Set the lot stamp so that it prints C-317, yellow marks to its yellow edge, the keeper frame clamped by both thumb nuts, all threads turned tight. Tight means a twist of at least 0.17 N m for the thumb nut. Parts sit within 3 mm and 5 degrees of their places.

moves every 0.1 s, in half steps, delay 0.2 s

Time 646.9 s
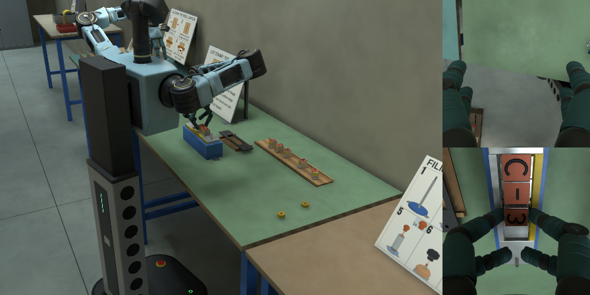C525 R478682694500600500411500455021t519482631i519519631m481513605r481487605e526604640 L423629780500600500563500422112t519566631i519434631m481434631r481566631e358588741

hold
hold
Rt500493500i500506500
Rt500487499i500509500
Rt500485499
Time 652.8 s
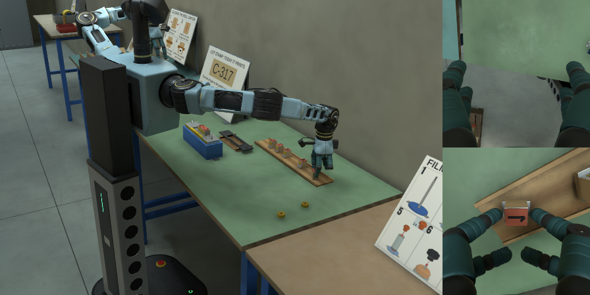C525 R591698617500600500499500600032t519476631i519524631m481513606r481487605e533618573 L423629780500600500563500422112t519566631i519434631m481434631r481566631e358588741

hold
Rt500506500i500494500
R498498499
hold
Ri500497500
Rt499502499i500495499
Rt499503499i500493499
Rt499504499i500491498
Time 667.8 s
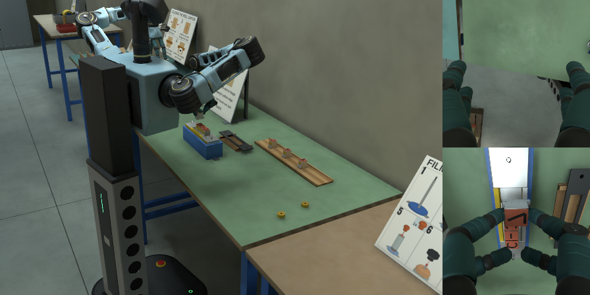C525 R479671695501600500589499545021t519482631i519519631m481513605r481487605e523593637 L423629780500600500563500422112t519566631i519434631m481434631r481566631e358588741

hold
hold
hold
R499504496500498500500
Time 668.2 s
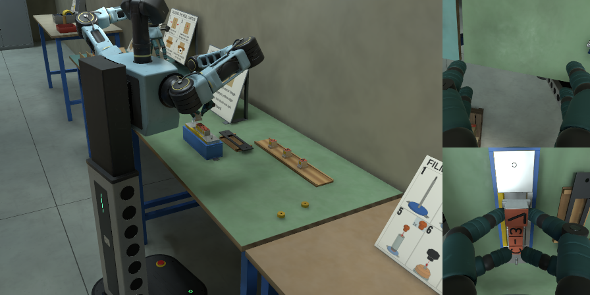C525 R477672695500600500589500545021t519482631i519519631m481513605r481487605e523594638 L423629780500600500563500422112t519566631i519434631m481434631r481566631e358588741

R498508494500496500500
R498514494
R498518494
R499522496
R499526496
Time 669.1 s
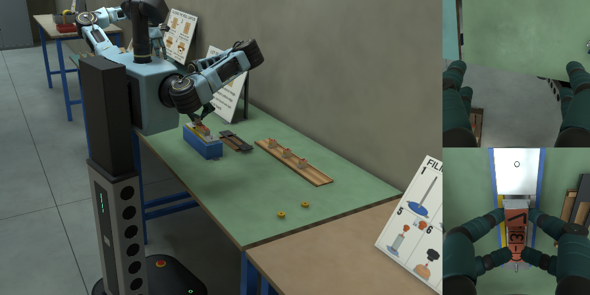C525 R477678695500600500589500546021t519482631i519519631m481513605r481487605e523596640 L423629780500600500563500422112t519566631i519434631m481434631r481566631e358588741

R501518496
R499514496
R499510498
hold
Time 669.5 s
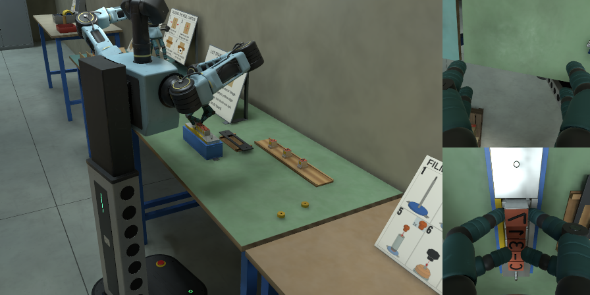C525 R477681695500600500589500546021t519482631i519519631m481513605r481487605e523598641 L423629780500600500563500422112t519566631i519434631m481434631r481566631e358588741

hold
hold
hold
Rt500490500i500508500
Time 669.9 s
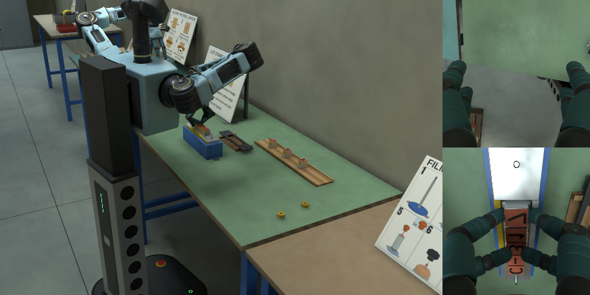C525 R477683695500600500589500546021t519482631i519519631m481513605r481487605e523598641 L423629780500600500563500422112t519566631i519434631m481434631r481566631e358588741

Rt500485499i500509500
Rt500485499
Rt500495500i500504500
Rt500505501i500499500
Rt500508501i500497500
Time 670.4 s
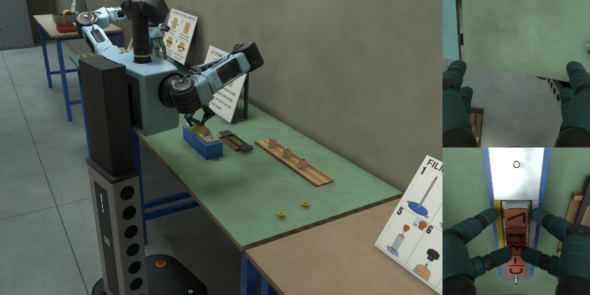C525 R477683695500600500589500546041t519469630i519526631m481513605r481487605e523598641 L423629780500600500563500422112t519566631i519434631m481434631r481566631e358588741

hold
Rt500503500
hold
hold
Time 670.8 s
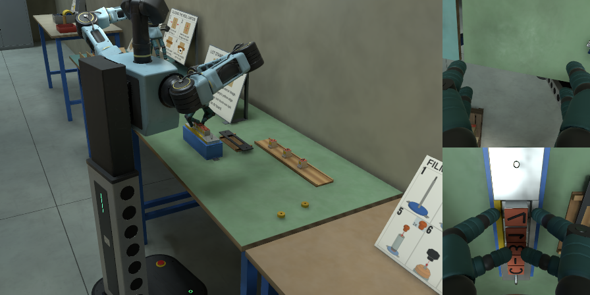C525 R477683695500600500589500546035t519474631i519525631m481513605r481487605e523598641 L423629780500600500563500422112t519566631i519434631m481434631r481566631e358588741

R499490496
R499478496t500501500e496484495
R499456496
R499442498
R499442498
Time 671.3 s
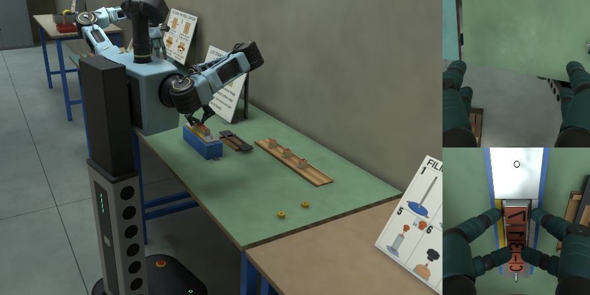C525 R477681695500600500589500546033t519476631i519524631m481513605r481487605e523598641 L423629780500600500563500422112t519566631i519434631m481434631r481566631e358588741

R499452496
R499470496
hold
R501492498
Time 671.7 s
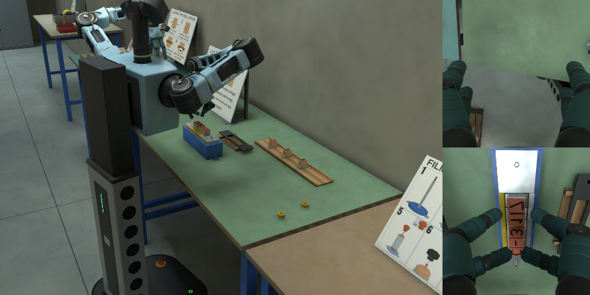C525 R477673695500600500589500546032t519476631i519524631m481513605r481487605e523594639 L423629780500600500563500422112t519566631i519434631m481434631r481566631e358588741

hold
hold
hold
hold
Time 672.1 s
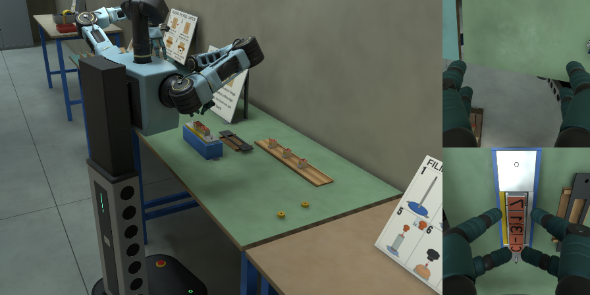C525 R477671695500600500589500546032t519476631i519524631m481513605r481487605e523593638 L423629780500600500563500422112t519566631i519434631m481434631r481566631e358588741

Rt500494501i500506501m500505508r500495508
Rt500480503i500519503m500521521r500479521
Rt500469502i500533502m500541526r500459526
Rt500467499i500534499m500547518r500453518
Rt500476497i500527497
Rt500487497m500520500r500480500
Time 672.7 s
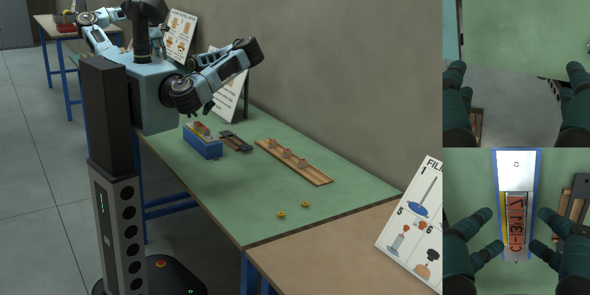C525 R477671695500600500589500546065t519459634i519539634m481529624r481471624e523593638 L423629780500600500563500422112t519566631i519434631m481434631r481566631e358588741

Ri500507498
hold
hold
L505502495499498496500
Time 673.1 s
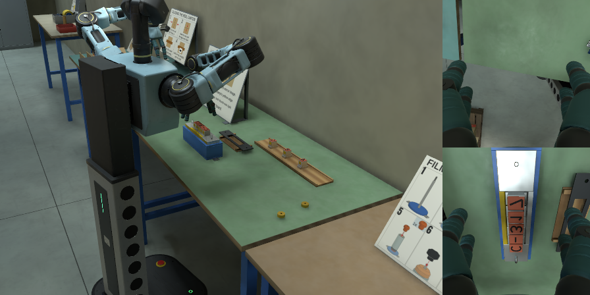C525 R477671695500600500589500546112t519435631i519565632m481565631r481435631e523593638 L423629780500600500563500422112t519566631i519434631m481434631r481566631e358588741

L517510487492496488500e497506503
L535520478483490476500e493516506
L561528465470484459500e491528511
L589532453457474443500e488544516
L616526441439462430500e485560521
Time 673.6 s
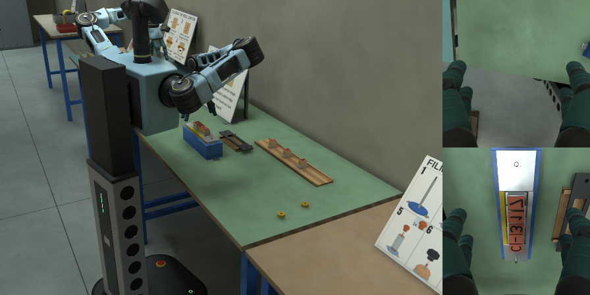C525 R477671695500600500589500546112t519435631i519566631m481566631r481434631e523593638 L425630779505600497564494423112t519566631i519434631m481434631r481566631e358589741

L641508432421450418500e486574525
L659482431399436412500e489586528
L672450440375424410500e498594532
L674426460350416417500e508606535
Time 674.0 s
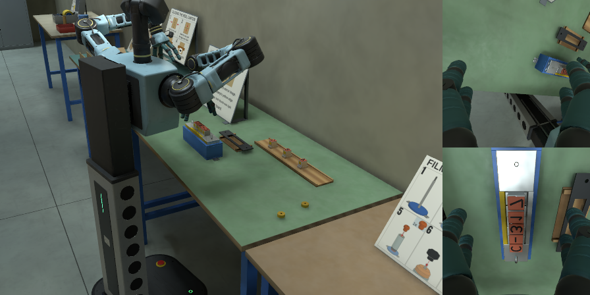C525 R477671695500600500589500546112t519435631i519566631m481566631r481434631e523593638 L441635771539588474567454442112t519566631i519434631m481434631r481566631e356596744

L670416492323410431500e521610540
L663430527299410450500
L659474551277414475500e555610543
L658542554262422504500e574600542
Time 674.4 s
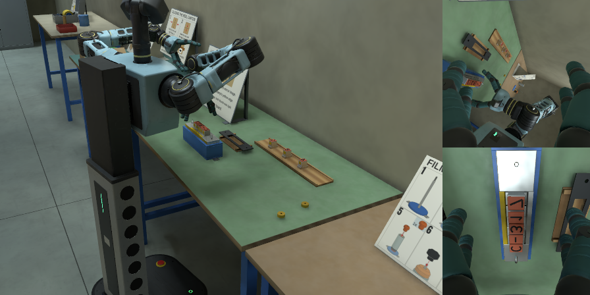C525 R477671695500600500589500546112t519435631i519566631m481566631r481434631e523593638 L469625763584532456544412519112t519566631i519434631m481434631r481566631e356611749

L658622523256434534500e590592539
R499500496 L646676480270444562500e601574536
L615686451300452578500e600552530
L572666439332456590500
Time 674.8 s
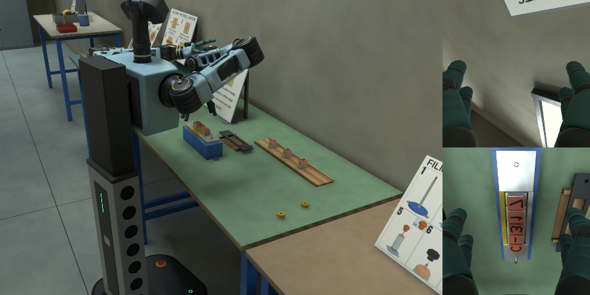C525 R477671695500600500589500546112t519435631i519566631m481566631r481434631e523593638 L494624772599488489510493599112t519566631i519434631m481434631r481566631e366628755

L525636433357454598500
L485610438370448600500e572486520
L451584449380436600500e563472518
L425558463392422596500e554460516
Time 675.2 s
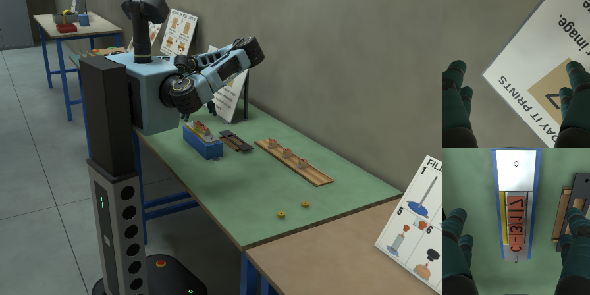C525 R477671695500600500589500546112t519435631i519566631m481566631r481434631e523593638 L509651766595530508471576558112t519566631i519434631m481434631r481566631e380634759

L408534469408412594500e547456514
L397512473427410589500e544456511
L391494474444414584500e544452509
L392480476461420577500e539454506
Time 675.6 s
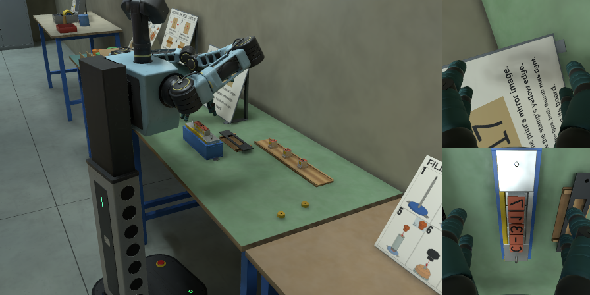C525 R477671695500600500589500546112t519435631i519566631m481566631r481434631e523593638 L499664760564576504424564490112t519566631i519434631m481434631r481566631e388629762

L399472480474428571500e535460505
L410466483484438561500e530468504
L426468487491450550500e525472499
L443470491496462538500e521478500
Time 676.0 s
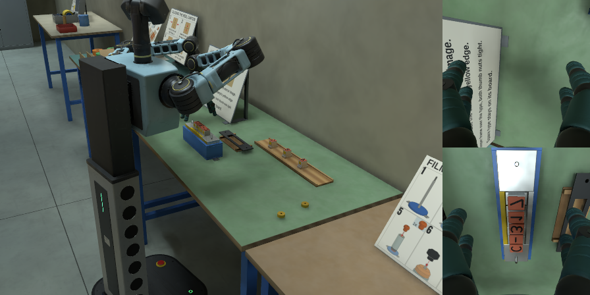C525 R477671695500600500589500546112t519435631i519566631m481566631r481434631e523593638 L482664756526596500421522443112t519566631i519434631m481434631r481566631e392623763

L461478494499476527500e516482500
L478486494500486516500
hold
hold
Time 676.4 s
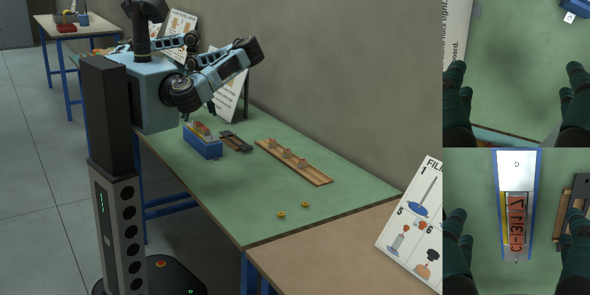C525 R477671695500600500589500546112t519435631i519566631m481566631r481434631e523593638 L471659755503600500434502425112t519566631i519434631m481434631r481566631e395619763

hold
hold
hold
hold
L501498496
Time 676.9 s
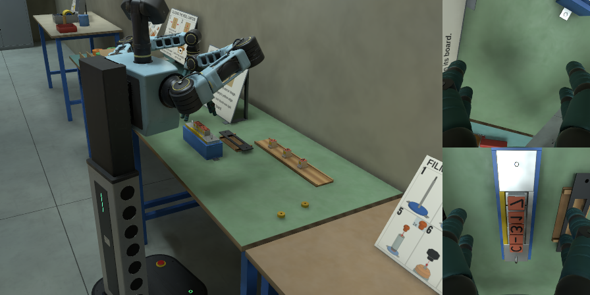C525 R477671695500600500589500546112t519435631i519566631m481566631r481434631e523593638 L470659754500600500436500423112t519566631i519434631m481434631r481566631e395618763

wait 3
R509500487500502500500t500503500i500497500m500497500r500503500 L502498493t500497500i500504500m500504500r500496500
R522500475500504500500t500512500i500488500m500488500r500512500 L506498490500502500500t500488500i500512500m500512500r500488500
R546500450502510499500t500512500 L512498482500504500500t500488500i500512500m500512500r500488500
R568498425502514499500t500511500i500489500m500489500r500511500e544492411 L518498474500506500500t500489500i500511500m500511500r500489500
R594498397500520500500t500511499i500490499m500490499r500510499e552494374 L527498463500508500500t500489500i500511500m500511500r500489500
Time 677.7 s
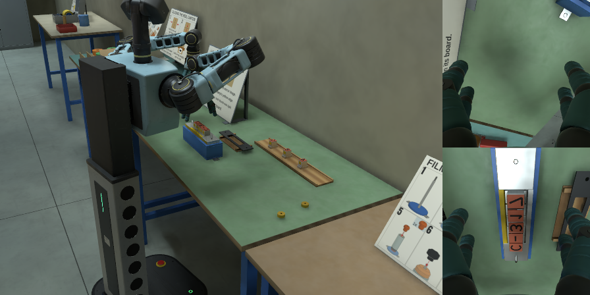C525 R478671694500600500589500546108t519439631i519562632m481562632r481438632e524593637 L470659754500600500436500423108t519562631i519438631m481438631r481562631e396618763

R610498378500524500500t500512500i500489500m500490500r500510500e550500345 L535498453500508500500t500489500i500511500m500511500r500489500
R618500366498528501500t500512500i500489500m500489500r500511500e542512322 L544502442500510500500t500500499i500501500m500501500r500499500
R621500359498528501500t500513500i500488500m500489500r500511500e528526308 L550506434500512500500t500493500i500512500m500512500r500488500
R620500355498530501500t500512500i500489500m500489500r500511500e509542300 L557514428500514500500t500496500i500504500m500504500r500496500
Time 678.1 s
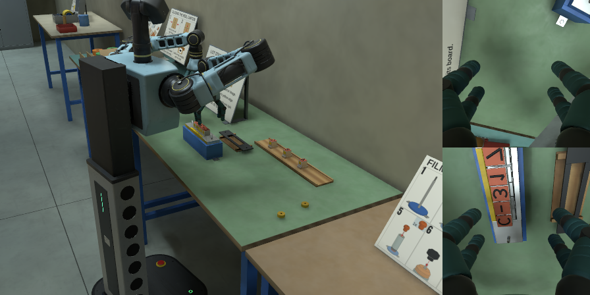C525 R491671681500600501593500537079t519454631i519549631m481549631r481451631e531592620 L474658750500600500433500426079t519547631i519452631m481452631r481548632e400618763

R617500353498528499500t500511500i500489500m500489500r500511500e490558297 L560522423500516500500t500495500i500503499m500503499r500497499
R615500352498528499500t500505500i500489500m500489500r500511500 L564532422499516498500t500494499i500508499m500508499r500492499
R610500351498528499500t500504500i500495500m500495500r500505500 L563542420499516498500t500500499i500500499m500500499r500500499
R608500350498528499500i500495500m500495500r500505500 L563550420499516498500t500501500
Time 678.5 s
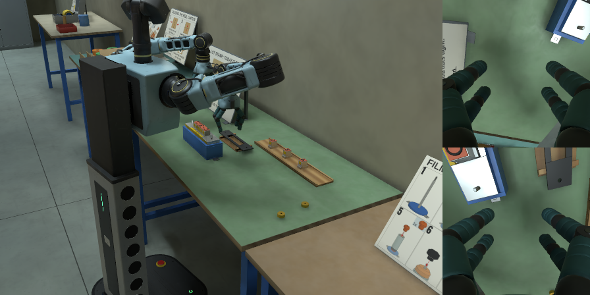C525 R510671660500600502597500522051t519469631i519536631m481537631r481463631e534597588 L482660739499600500428499430068t519542631i519458631m481458631r481542632e411618762

R605500346496530499500t500503499i500496499m500496499r500504499 L561558421499516498500i500497500m500497500r500503500
R602502343496530499500t500507499i500490498m500490498r500510498 L561562421499518498500
R599502342496530499500t499500500i500499500m500498500r500502500 L562566423499518498500
R596502338496528499500i500501500 L562566423499516498500
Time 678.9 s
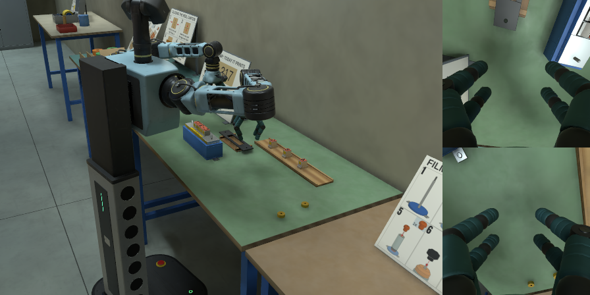C525 R528671637500600502600500508041t519473631i519529631m481530631r481470631e524614559 L493667727499600500423499437066t519542631i519459631m481459631r481541631e423621758

R594504337496528499500t500496501 L562568423499516498500
R591518334494530500500 L560568425501516498500e570522447
R590536332496530499500 L559566428501516498500e566522444
R588564330496530499500 L552560434499514498500
